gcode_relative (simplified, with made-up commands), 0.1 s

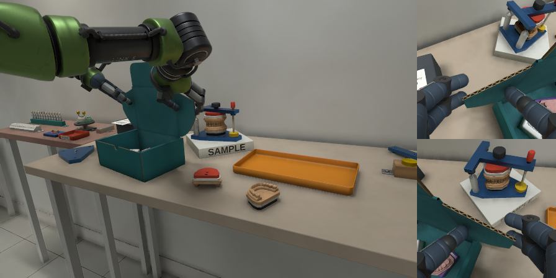R 611 -195 172, 70 24 -67, 33 -95 0, 43, tips 0 -30 146, 12 29 146, -12 30 147. L 643 80 176, 63 -40 -67, -53 -85 0, 42, tips 0 30 145, 12 -29 146, -12 -29 146. Base. Camera 62 -630 287, 79 54 -29, 54 -84 -6

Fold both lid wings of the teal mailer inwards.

T1 G91 G1 X-2.6 Y1.0 Z-0.8 A-0.5 B0.0 C-3.0 S42.5
T2 G91 G1 X-2.9 Y-0.2 Z-0.6 A-0.4 B-0.1 C3.5 S41.8
